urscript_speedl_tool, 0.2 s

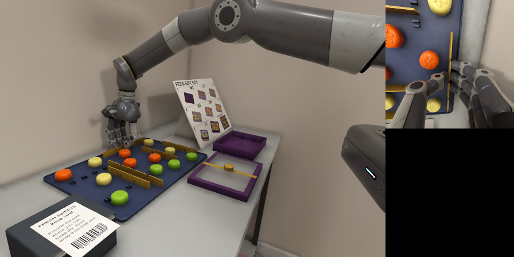R -242 305 761, -10 99 5, -87 -11 48, 0, tips 0 -13 176, 30 10 178, 0 10 178, -30 10 178. Base. Camera 1156, 2 29 96, 100 -6 0

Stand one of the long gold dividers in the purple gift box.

speedl(in_tool([0.000, 0.012, -0.104, 0.00, 0.00, 0.00]), a=5)
rq_move(255)
set_thumb([0.000, 0.028, -0.014])
set_index([0.000, -0.009, -0.008])
set_middle([0.000, -0.009, -0.008])
set_ring([0.000, -0.009, -0.008])
set_base([0.000, 0.000, 0.00])
